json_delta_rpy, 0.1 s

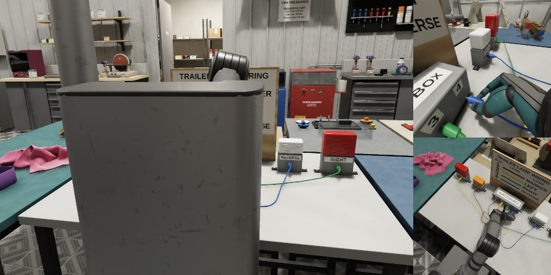R 598 -20 38, 65 15 -75, -2 -98 -21, 4, tips 14 26 104, 13 50 106, 6 37 56. Base. Camera -454 -106 463, 94 19 -29, 19 -98 -3

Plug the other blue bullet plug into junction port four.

{"arm": {"position": {"x": 2.8, "y": -0.2, "z": 0.1}, "grip": 0.00}}
